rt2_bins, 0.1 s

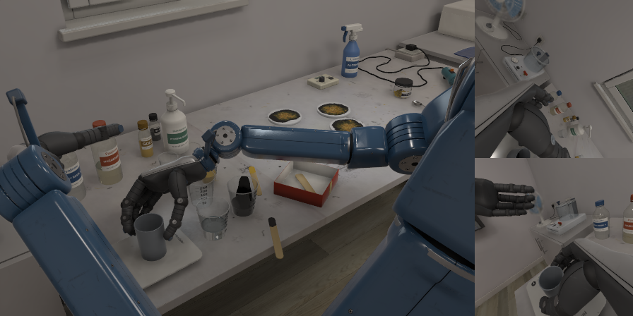R 718 245 91, -38 71 -59, 89 47 0, 74, tips 21 19 177, 30 114 178, 6 114 178, -18 115 173, -39 117 155. L 761 332 342, 36 -91 -22, -83 -42 38, 136, tips 21 15 175, 30 -148 177, 6 -149 178, -18 -150 173, -40 -147 146. Camera 33 654 752, 59 -61 -53, -73 -69 -3

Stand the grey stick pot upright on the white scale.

0 130 124 132 128 128 128 93 128 125 128 128 131 128 128 131 128 128 131 128 128 130 128 128 128 128 128 128 128 0 128 128 128 128 128 128 128 128 128 128 128 128 128 128 128
